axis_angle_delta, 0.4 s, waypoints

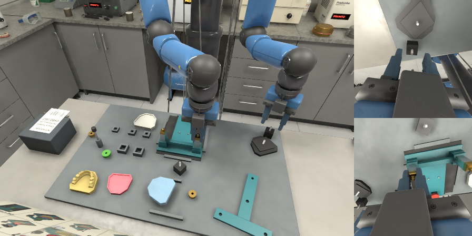R 483 61 976, 0 0 -100, -1 -100 0, 15. L 353 298 957, -1 0 -100, -39 -92 0, 46. Base. Camera 908 93 1445, -71 -16 -68, -21 98 -1

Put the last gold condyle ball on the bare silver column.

right position: 0.0 0.0 -0.2; rotation: 0.41 0.87 0.25 0.1; gripper: 2.6
left position: 0.1 0.1 0.0
base: 0.0 0.0 0.0
